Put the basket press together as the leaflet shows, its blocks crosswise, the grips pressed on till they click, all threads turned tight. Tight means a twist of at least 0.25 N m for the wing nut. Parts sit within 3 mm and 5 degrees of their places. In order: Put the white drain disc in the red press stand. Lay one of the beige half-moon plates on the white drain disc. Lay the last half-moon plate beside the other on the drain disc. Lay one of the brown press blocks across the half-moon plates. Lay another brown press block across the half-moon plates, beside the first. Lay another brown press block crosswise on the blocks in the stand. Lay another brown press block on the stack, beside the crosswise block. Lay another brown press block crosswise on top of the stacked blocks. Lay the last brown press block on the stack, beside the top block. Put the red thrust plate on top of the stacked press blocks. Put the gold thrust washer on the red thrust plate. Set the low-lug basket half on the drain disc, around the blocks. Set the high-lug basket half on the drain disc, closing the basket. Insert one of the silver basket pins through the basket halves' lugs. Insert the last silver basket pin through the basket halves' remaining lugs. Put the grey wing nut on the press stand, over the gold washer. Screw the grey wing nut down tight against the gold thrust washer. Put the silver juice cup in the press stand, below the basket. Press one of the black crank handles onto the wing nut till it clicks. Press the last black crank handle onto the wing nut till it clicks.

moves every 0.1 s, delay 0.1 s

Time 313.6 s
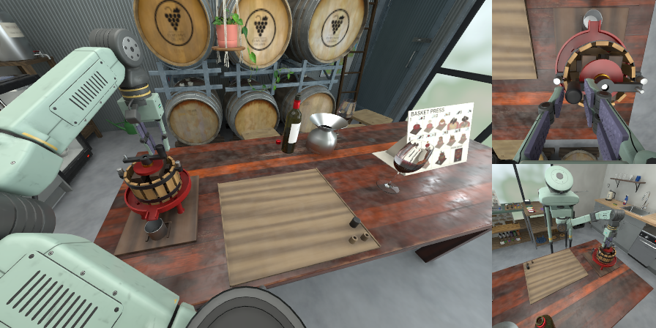C538 R432566358500600500402500480033e421543276 E500540

R541484493504496502500
R555497491505495502500
R558508490506494502500
R561516490506494500500
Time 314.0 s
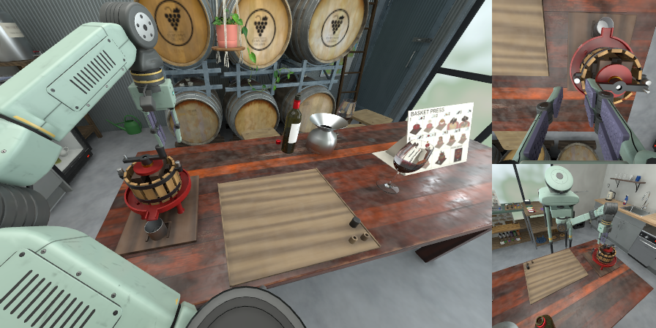C538 R447559355498600505403499476033e423538275 E500540

R560519490506494499500e501497499
R560521490505495498500e503496502
R560522489505495497500
R559522490504495496500e504507520
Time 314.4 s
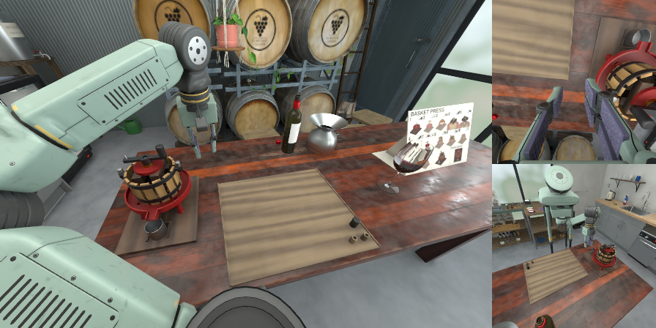C538 R472567351496599514405501468033e424536274 E500540

R561523490503494496503e506509528
R562523490502494495500e510510533
R560522489502495495505e513512537
R559522490501495495500e517508537
